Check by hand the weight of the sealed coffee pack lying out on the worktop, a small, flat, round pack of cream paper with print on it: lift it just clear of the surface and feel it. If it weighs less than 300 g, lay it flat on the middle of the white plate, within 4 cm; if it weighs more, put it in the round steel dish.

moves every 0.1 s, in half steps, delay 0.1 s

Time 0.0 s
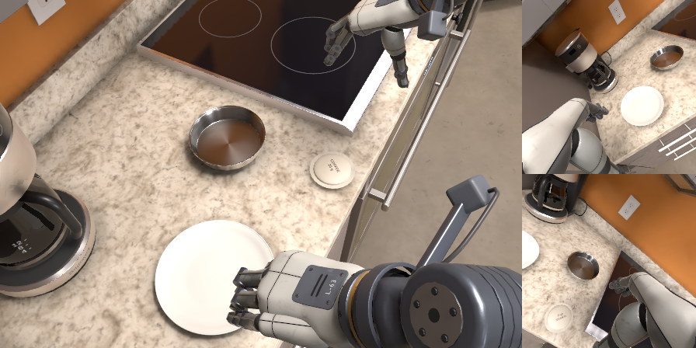C556 R531627381501600499412501548096t515488623i521606624m504606625r487607622l472604602e610607393 L503616284500600500587500451096t515512623i521394624m504394625r487393622l472396602e523598211

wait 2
Ri501500500r500489501l500498501
Ri502500500m501500500r500458494l502476507
Ri502500500m502500500r502437467l506446496
Rm502500500r503450448l507439468
Rl505462455
Rl501489465
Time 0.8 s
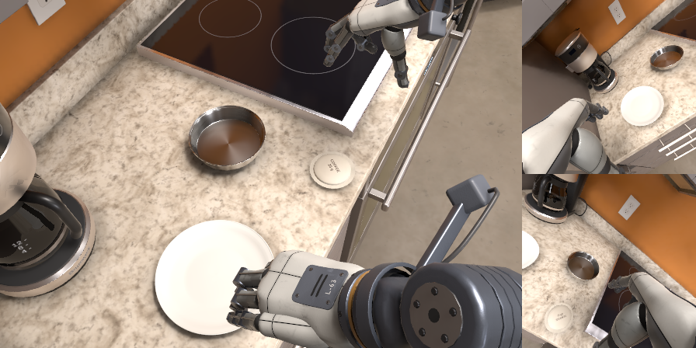C556 R531627381501600499412501548096t515488623i523605624m506606625r489543590l477549597e610607393 L503616284500600500587500451096t515512623i521394624m504394625r487393622l472396602e523598211

Rl500500486
Rr500501495l501500495
R497512497l501501497 L504490498
R492530492l500501497 L507472497
R487552490500498500500r500500499l500501499 L512454493
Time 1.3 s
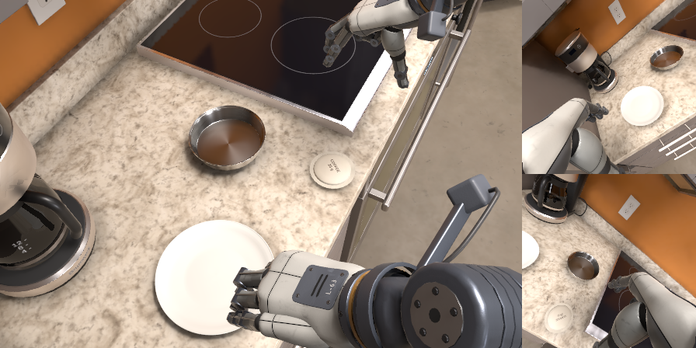C556 R531628381501600499413501548096t515488623i523606624m506606625r490540567l479538561e610608393 L504616284500600500587500451096t515512623i521394624m504394625r487393622l472396602e523597211

R484566487501498502500 L516438491
R482578484501498502500 L519424489e498456516
R480584485501496502500 L523414488e507438510
R481588486 L522416486e511438506
R484590487501498502500 L519426489e515442504
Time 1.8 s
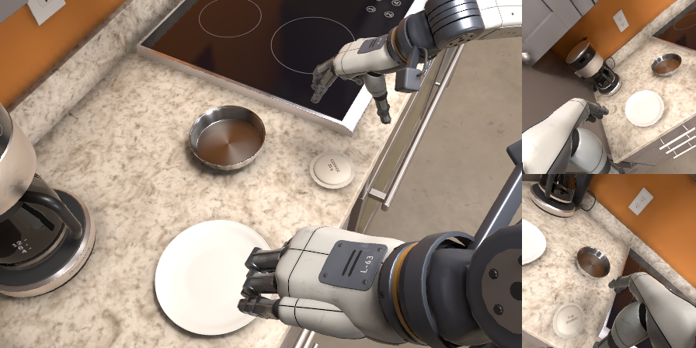C556 R527646377500600500411500546096t515488623i523606624m506606625r490541566l479539560e610615391 L508598282500600500587500451096t515512623i521394624m504394625r487393622l472396602e523588214

R486586487501498502500 L514444492e516452502
R489576490501498502500 L508460494e514466498
R494562496 L505478496e511478500
R497548497 L504490498
R499528498 L500498500
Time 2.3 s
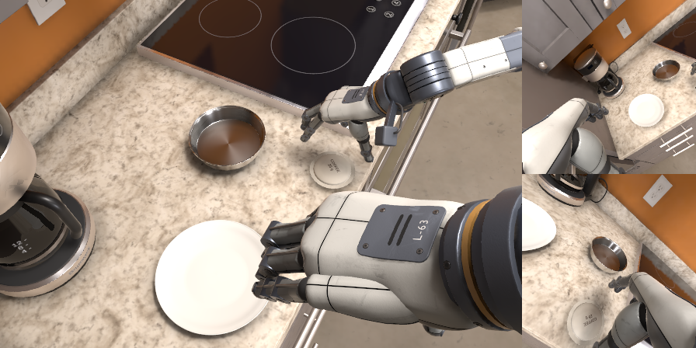C556 R523668374499600500411499545096t515488623i523606624m506606625r490541566l479539560e610624389 L512584280500600500587500451096t515512623i521394624m504394625r487393622l472396602e527577214

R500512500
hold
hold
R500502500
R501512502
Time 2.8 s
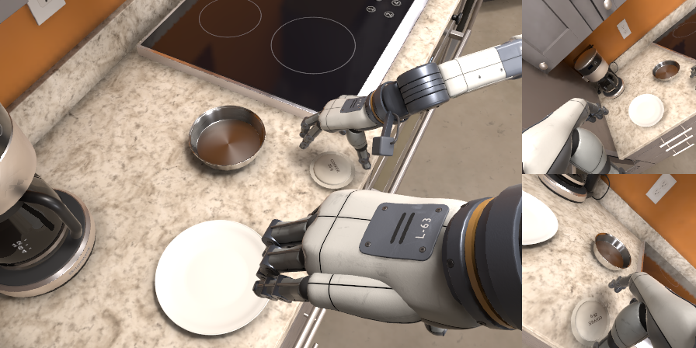C556 R523672374499600500411499545096t515488623i523606624m506606625r490541566l479539560e610626388 L512584280500600501587500451096t515512623i521394624m504394625r487393622l472396602e527577214

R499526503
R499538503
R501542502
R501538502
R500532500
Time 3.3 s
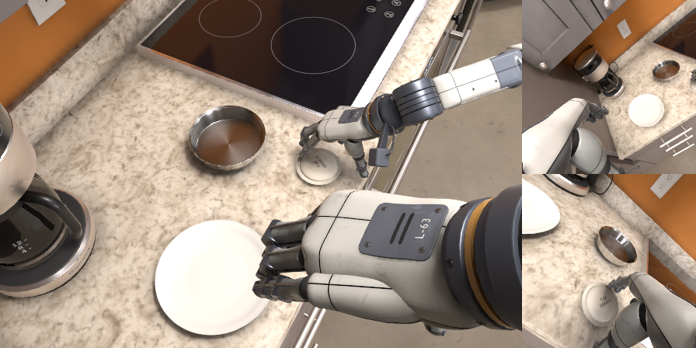C556 R523680375499600500411499545096t515488623i523606624m506607625r490541566l479539560e611628387 L512584280500600501587500451096t515512623i521394624m504394625r487393622l472396602e527577214

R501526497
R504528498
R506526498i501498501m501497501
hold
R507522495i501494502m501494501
